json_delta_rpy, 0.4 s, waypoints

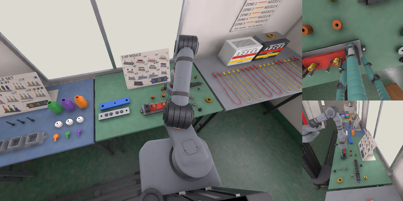R 521 -70 59, 0 0 -100, 60 -80 0, 56. Base. Head -8 57. Camera 10 159 893, 54 -7 -84, -13 -99 0

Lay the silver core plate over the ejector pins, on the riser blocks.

{"arm": {"position": {"x": -0.8, "y": 7.2, "z": 62.8}}, "base": {"forward": 0.0, "left": 0.1, "turn_left": 0.0}}
